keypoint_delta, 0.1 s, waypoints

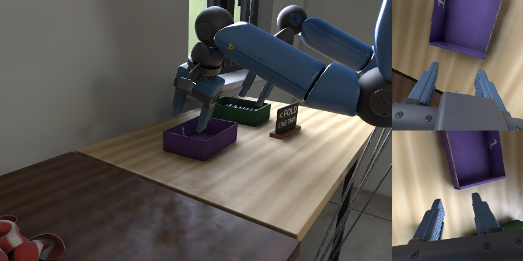R 158 213 918, -41 91 -7, -78 -31 54, 45. L -9 228 756, -20 92 35, 81 35 -47, 60. Base. Camera 1061, 1 32 95, 100 -3 0

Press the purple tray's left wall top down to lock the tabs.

R501500500 L501500500 B500500500
